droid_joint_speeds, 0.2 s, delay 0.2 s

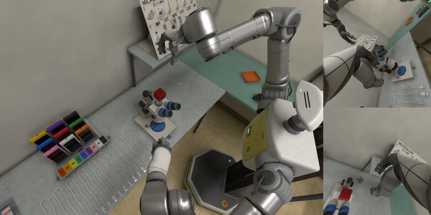R joints 152 34 -120 80 117 -86 93, 639 -52 544, 5 -4 -100, 78 -62 7, 56, tips 13 15 134, 26 87 135, 7 87 136, -11 44 72. L joints 37 61 12 117 117 -81 -39, 548 279 339, 37 -40 -84, 6 91 -41, 48, tips 13 -19 134, 25 -83 135, 7 -83 135, -11 -44 71. Torso joints 680. Base. Camera 501 492 995, 13 -54 -83, -94 -34 7

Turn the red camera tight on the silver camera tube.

done
